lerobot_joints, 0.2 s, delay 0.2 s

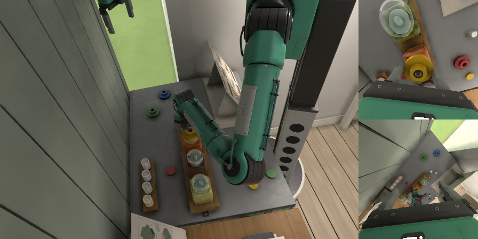R joints 120 -13 -110 57 129 -86 75, 593 187 613, 0 0 -100, -20 -98 0, 110. L joints -2 53 -34 125 40 -87 131, 339 303 157, 0 0 -100, -99 11 0, 73. Torso joints 891. Base. Camera 63 951 1062, 29 -59 -75, -95 -30 -13
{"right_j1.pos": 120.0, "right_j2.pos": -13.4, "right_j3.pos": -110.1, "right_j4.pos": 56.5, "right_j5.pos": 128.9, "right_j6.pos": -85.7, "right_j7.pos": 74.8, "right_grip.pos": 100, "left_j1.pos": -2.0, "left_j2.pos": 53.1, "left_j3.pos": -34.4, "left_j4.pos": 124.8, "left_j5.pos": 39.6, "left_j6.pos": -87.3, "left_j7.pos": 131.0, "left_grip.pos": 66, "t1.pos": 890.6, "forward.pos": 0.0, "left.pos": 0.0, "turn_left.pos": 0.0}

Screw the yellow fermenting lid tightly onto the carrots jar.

{"right_j1.pos": 120.0, "right_j2.pos": -13.4, "right_j3.pos": -110.1, "right_j4.pos": 56.4, "right_j5.pos": 128.9, "right_j6.pos": -85.7, "right_j7.pos": 74.7, "right_grip.pos": 100, "left_j1.pos": 4.7, "left_j2.pos": 57.7, "left_j3.pos": -43.9, "left_j4.pos": 124.6, "left_j5.pos": 41.7, "left_j6.pos": -82.8, "left_j7.pos": 93.5, "left_grip.pos": 54, "t1.pos": 890.4, "forward.pos": 0.2, "left.pos": -0.1, "turn_left.pos": 0.0}
